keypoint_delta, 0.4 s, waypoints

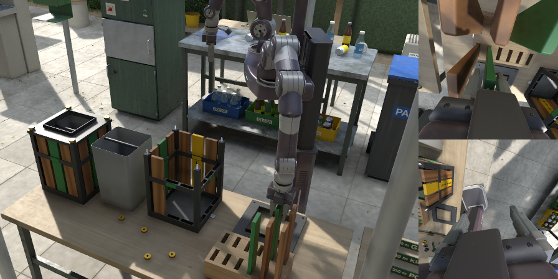R 23 704 2001, 0 100 0, -1 0 100, 94. L 281 1016 1164, 0 100 0, -90 0 43, 37. Base. Camera 1323, 1 51 86, 100 -2 0

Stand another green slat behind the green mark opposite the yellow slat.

R500500500500500501500500501 L499500501534500484467500516 B500500500
